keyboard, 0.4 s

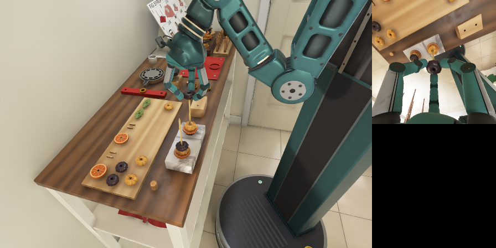R -13 327 471, 0 100 0, 95 0 32, 31, tips 0 -25 152, 20 12 152, -20 12 151. Base. Camera 1356, -5 69 73, 100 7 0

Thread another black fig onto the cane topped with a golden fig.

> a2 f36 x15
